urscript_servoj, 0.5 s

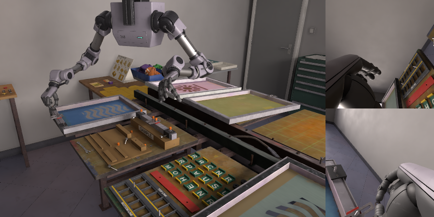R joints -22 38 108 38 -40 10, 400 -401 91, 8 18 -98, 100 3 9, 0, tips 15 35 108, 21 54 110, 5 45 64, -12 42 57, -28 40 52. L joints -24 35 132 -11 -51 4, 427 413 282, 42 53 -74, -90 36 -26, 96, tips 15 12 123, 26 -105 124, 5 -106 125, -16 -106 122, -40 -102 103. Torso joints 707. Base. Camera 1434 855 668, -84 -40 -36, -43 90 0
servoj([-0.3781, 0.6639, 1.8854, 0.6710, -0.6901, 0.1828]) # right
rq_move(255) # right
set_thumb([0.015, 0.035, 0.108]) # right
set_index([0.021, 0.054, 0.110]) # right
set_middle([0.005, 0.045, 0.064]) # right
set_ring([-0.012, 0.042, 0.057]) # right
set_little([-0.028, 0.040, 0.052]) # right
servoj([-0.4169, 0.6113, 2.3067, -0.1835, -0.8979, 0.0660]) # left
rq_move(0) # left
set_thumb([0.015, 0.012, 0.123]) # left
set_index([0.026, -0.105, 0.124]) # left
set_middle([0.005, -0.106, 0.125]) # left
set_ring([-0.016, -0.106, 0.122]) # left
set_little([-0.040, -0.102, 0.103]) # left
set_torso([0.707])
set_base([0.000, 0.000, 0.0000])

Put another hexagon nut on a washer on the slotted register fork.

servoj([-0.3828, 0.3684, 1.9099, -0.1104, -0.9240, 1.0955]) # right
set_thumb([0.016, 0.038, 0.107]) # right
set_index([0.022, 0.051, 0.108]) # right
set_middle([0.005, 0.045, 0.065]) # right
set_little([-0.027, 0.039, 0.052]) # right
servoj([-0.4161, 0.6085, 2.3068, -0.1840, -0.8983, 0.0633]) # left
